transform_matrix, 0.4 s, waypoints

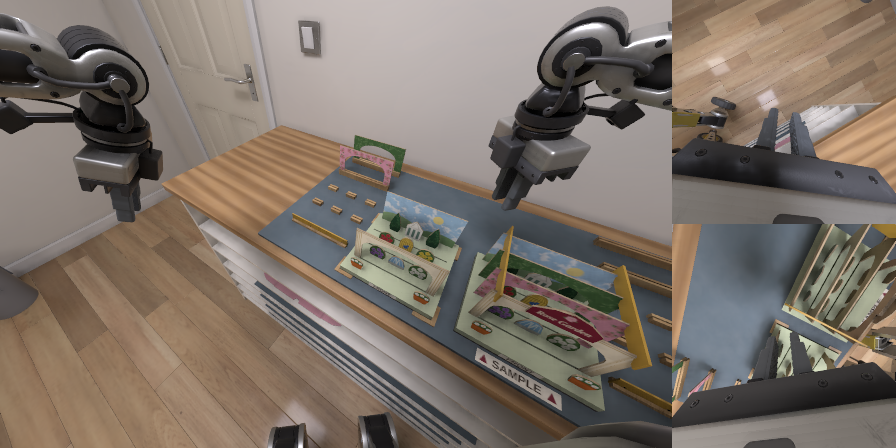R 394 -331 1051, 0 -16 -99, -100 0 0, 18. L 426 304 1052, -7 42 -91, 99 17 0, 18. Base. Head -6 46. Camera 120 -7 1299, 69 -7 -72, -10 -100 0
right matrix: -0.003 -1.000 -0.001 0.394 -0.987 0.003 -0.159 -0.331 0.159 0.001 -0.987 1.051; gripper: 0.018
left matrix: -0.152 0.986 -0.070 0.426 0.894 0.167 0.415 0.304 0.421 0.000 -0.907 1.052; gripper: 0.018
base: 0.000 0.000 0.000
head: -0.098 0.801

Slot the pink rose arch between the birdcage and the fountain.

right matrix: -0.004 -1.000 -0.001 0.393 -0.987 0.004 -0.158 -0.333 0.158 0.001 -0.987 1.051
left matrix: -0.152 0.986 -0.070 0.427 0.894 0.167 0.416 0.302 0.422 0.001 -0.907 1.052
base: 0.000 0.000 -0.157
